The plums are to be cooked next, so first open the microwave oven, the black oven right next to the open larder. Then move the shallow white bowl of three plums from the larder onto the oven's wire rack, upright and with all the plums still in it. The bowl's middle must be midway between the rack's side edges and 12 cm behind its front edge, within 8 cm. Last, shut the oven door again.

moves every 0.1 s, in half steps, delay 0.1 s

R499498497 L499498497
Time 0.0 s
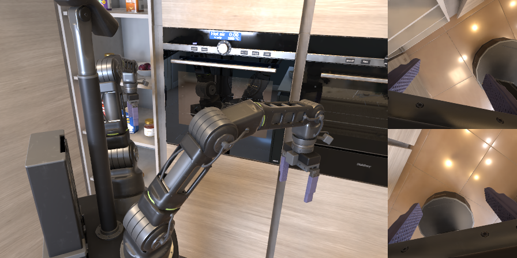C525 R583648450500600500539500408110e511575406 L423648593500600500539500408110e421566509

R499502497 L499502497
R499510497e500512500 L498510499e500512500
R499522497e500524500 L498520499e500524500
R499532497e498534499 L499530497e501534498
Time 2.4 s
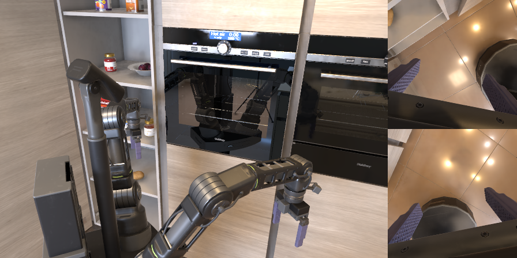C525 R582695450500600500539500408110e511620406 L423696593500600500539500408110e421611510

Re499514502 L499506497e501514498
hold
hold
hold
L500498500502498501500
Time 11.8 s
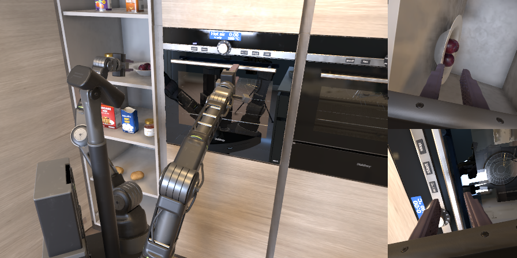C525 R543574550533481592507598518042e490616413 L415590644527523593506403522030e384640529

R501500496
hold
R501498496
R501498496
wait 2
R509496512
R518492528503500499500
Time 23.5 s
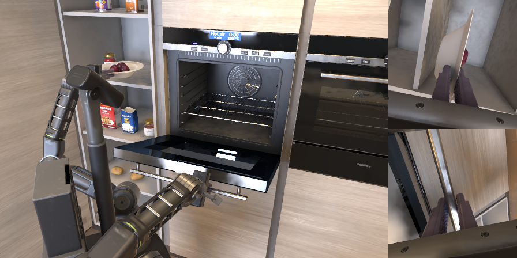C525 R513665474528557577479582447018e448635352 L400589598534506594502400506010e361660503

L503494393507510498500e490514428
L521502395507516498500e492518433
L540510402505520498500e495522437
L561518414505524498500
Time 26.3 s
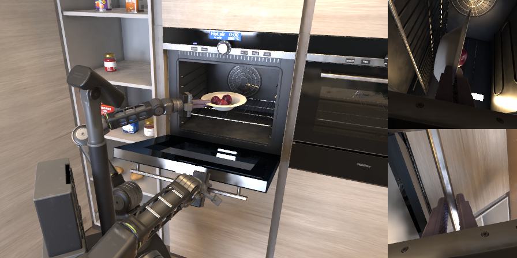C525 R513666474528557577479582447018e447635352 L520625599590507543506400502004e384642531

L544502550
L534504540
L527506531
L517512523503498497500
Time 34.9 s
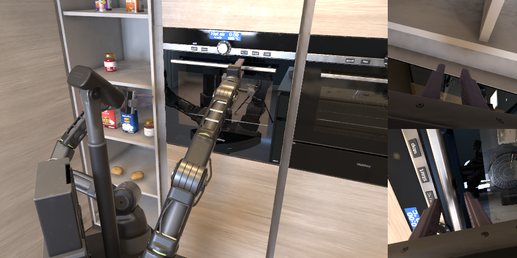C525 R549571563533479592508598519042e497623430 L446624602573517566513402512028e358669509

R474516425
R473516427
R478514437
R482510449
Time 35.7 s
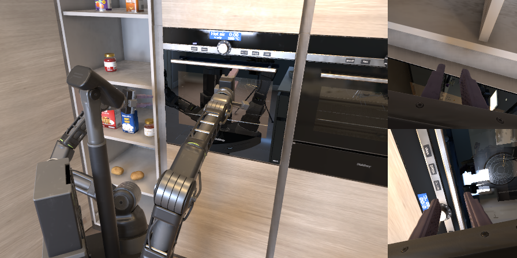C525 R541576540533479592508598519042e489615402 L446624602573517566513402512028e358669509

hold
hold
hold
R503498499
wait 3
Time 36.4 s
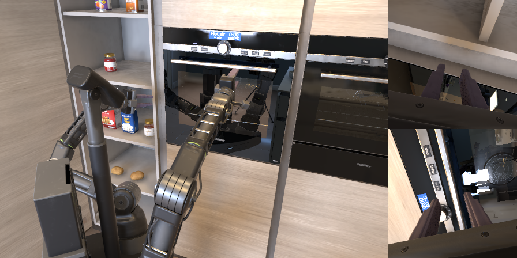C525 R541576540533479592508598519042e489615402 L446624602573517566513402512028e358669509

hold
hold
hold
hold
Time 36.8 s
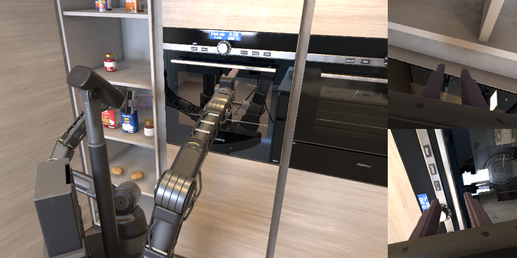C525 R541576540533479592508598519042e489615402 L446624602573517566513402512028e358669509

hold
hold
hold
hold
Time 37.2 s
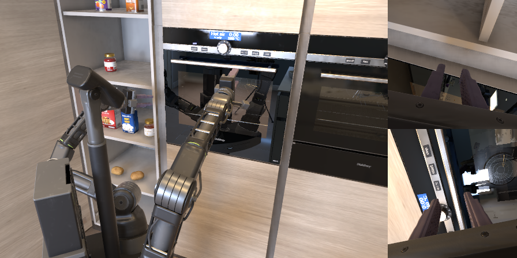C525 R541576540533479592508598519042e489615402 L446624602573517566513402512028e358669509

done
